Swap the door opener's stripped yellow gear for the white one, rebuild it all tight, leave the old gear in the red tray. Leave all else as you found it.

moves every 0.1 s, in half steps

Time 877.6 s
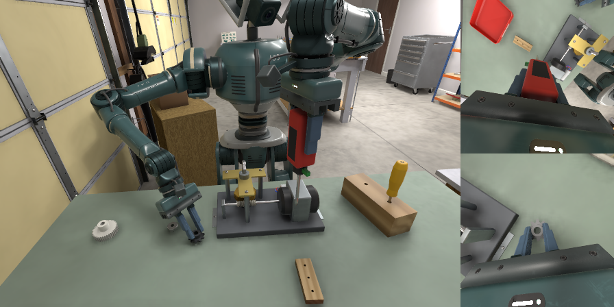C529 R468626364536587465431500428022e400551433 L531553351500600500473500596042e578510407

R502520501
R502510501
hold
hold
R499506502
R499508502
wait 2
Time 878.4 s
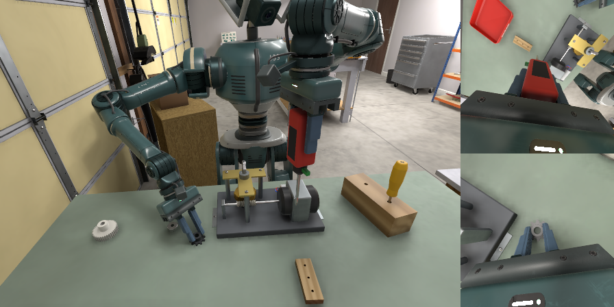C529 R468628364537586465431500428022e400552433 L531553351500600500473500596042e578510407

R499504502 L481502515500512500500
R499502502502500501516 L461504532500528500500
R499500502 L438504551500550500500
R500496500 L424506565500570500500
R500474500e498486499 L418508573501578498500
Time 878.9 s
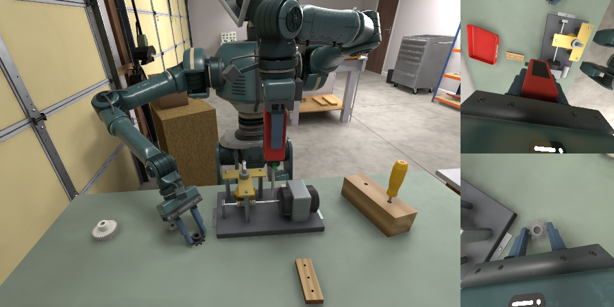C529 R468627364536587466431500428038e400552433 L517554362500600499514500599042e577510408

R500454500e494478504 L422508570503576499500
R500446500e493476505 L436506555502556501500
R500452500 L456504538500534500500
R500470500 L478502520500514500500
hold
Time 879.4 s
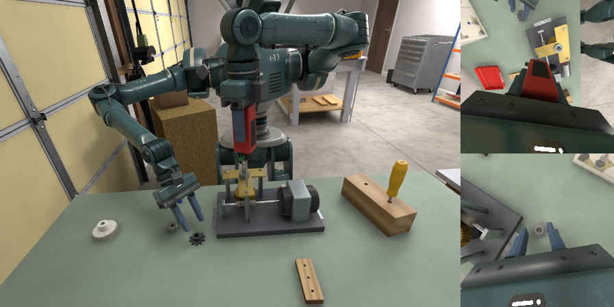C529 R468616364536587465431500428038e398547434 L505556373501600500548500588042e571510408

L500498500
hold
hold
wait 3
L501498503500502500500
hold
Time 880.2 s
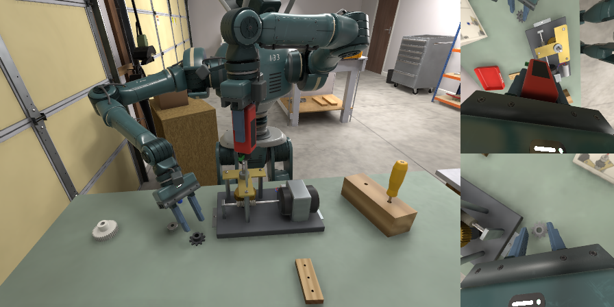C529 R468616364536587466431500428038e398547434 L505556373501600500548500588042e571510408

hold
hold
L498510508
L497522514
L499530511
L500526504
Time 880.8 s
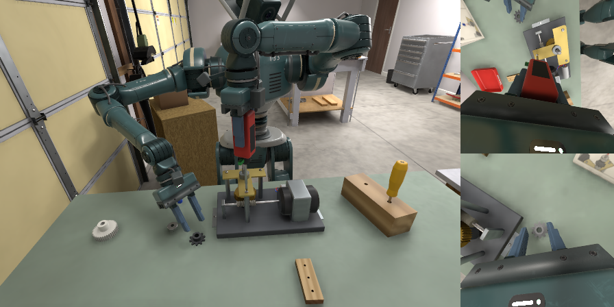C529 R468616364536587466431500428038e398547434 L504561375500600500548500587042e572512407

L499516502
hold
hold
hold
R500500500
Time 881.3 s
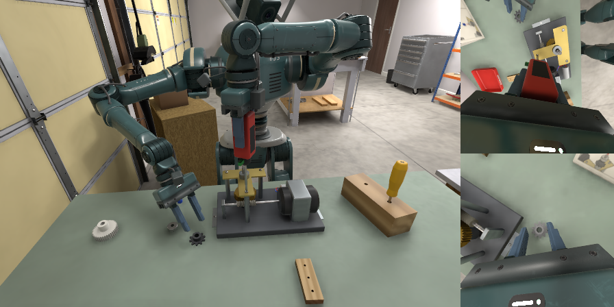C529 R468616364536587465431500428038e398547434 L505561375500600499548500588042e572512407

L500512500
hold
hold
hold
hold
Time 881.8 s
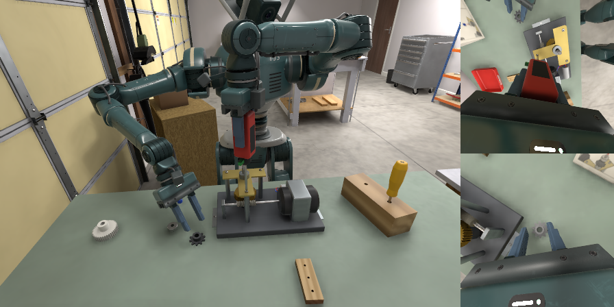C529 R468616364536587465431500428038e398547434 L505561375500600499548500587042e572512407

hold
hold
hold
L500514500
hold
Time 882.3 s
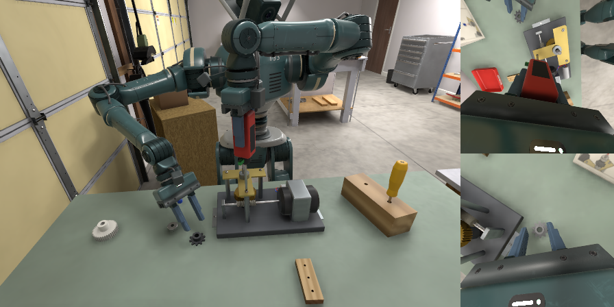C529 R468616364536587465431500428038e398547434 L505560375500600499548500587042e572512407

hold
L500514500
hold
hold
L500514500
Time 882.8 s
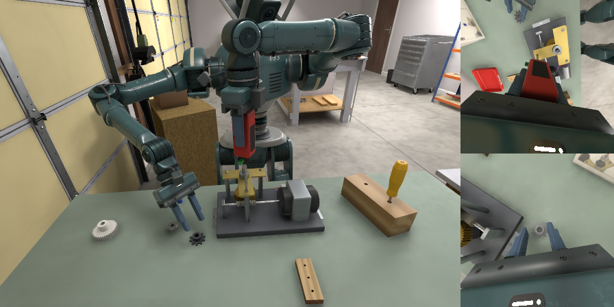C529 R468616364536587465431500428038e398547434 L505560375500600499548500587042e572512407

hold
hold
hold
hold
hold
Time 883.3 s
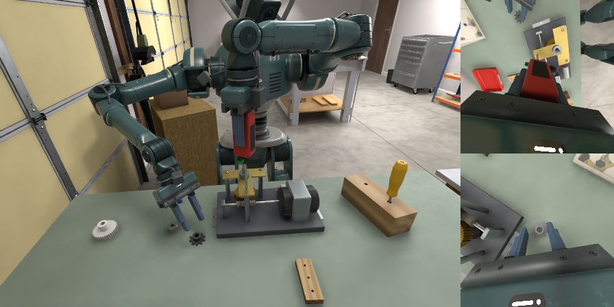C529 R468616364536587465431500428038e398547434 L505560375500600499548501587042e572512407

hold
hold
hold
hold
hold
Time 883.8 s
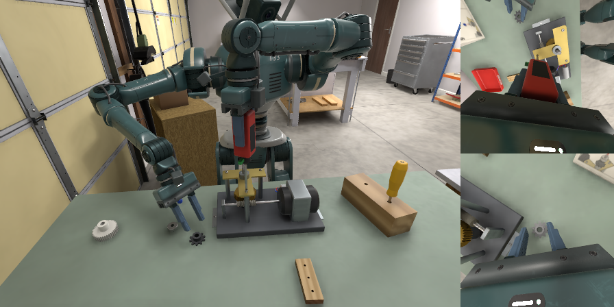C529 R468616364536587465431500428038e398547434 L505560375500600499548500587042e572512407

hold
L500500500
L499486502
L490474515
L483470534
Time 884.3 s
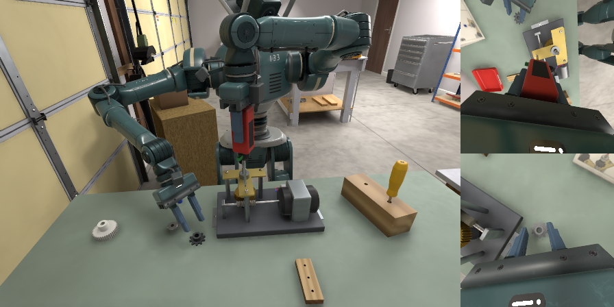C529 R468616364536587466431500428038e398547434 L503557377500600500548500588042e572511408

L470480559
L460490574
L456498581
L457502579
L465502563e479486510
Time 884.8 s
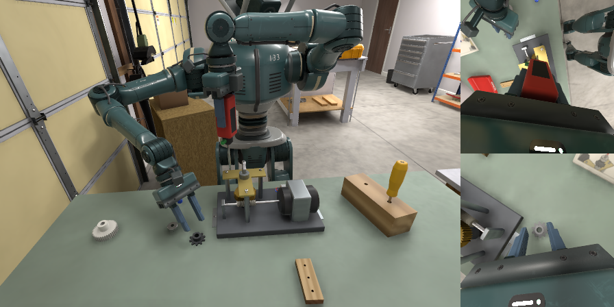C529 R468616364536587466431500428038e398547434 L493556396501600500549500587042e567507410

L478502543e487490507
L489502521e495494504
hold
hold
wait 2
L501510498
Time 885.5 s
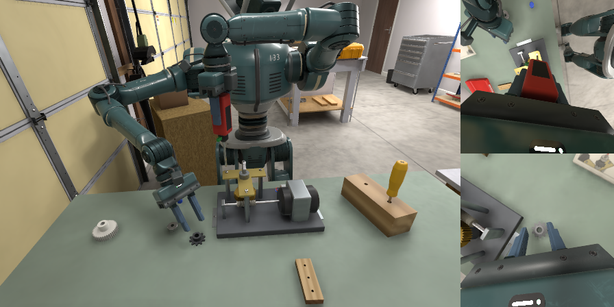C529 R468616364536587466431500428038e398547434 L491556400501600500548499587042e565505411

L499522497
L498528499
L499526502499500502500
L500516500
hold
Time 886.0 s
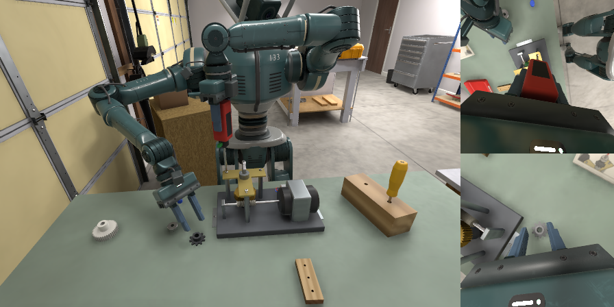C529 R468616364536587465431500428038e398547434 L491561400500600499548501588042e566507410

hold
hold
hold
hold
hold
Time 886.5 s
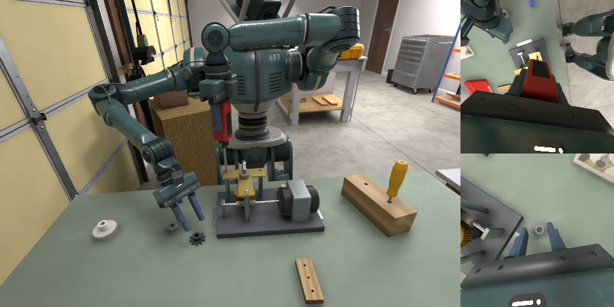C529 R468616364536587465431500428038e398547434 L491561400500600499548500588042e565507410

hold
hold
L500512500
hold
hold
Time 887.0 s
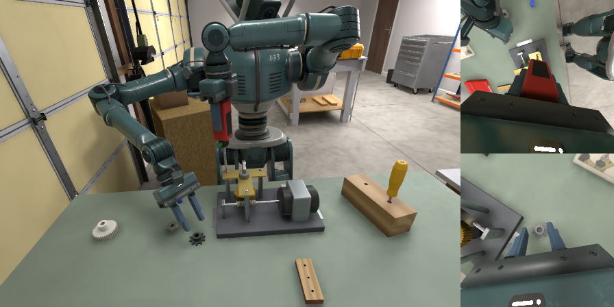C529 R468616364536587465431500428038e398547434 L491561400500600499548500588042e566507410

hold
hold
hold
L498514499
hold
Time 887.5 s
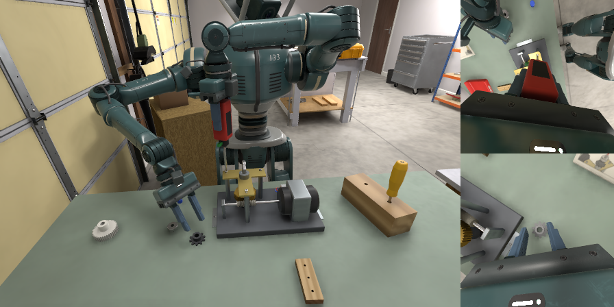C529 R468616364536587465431500428038e398547434 L491560400500600499548501588042e566507410

L498514499
hold
L500514500
hold
L498514499
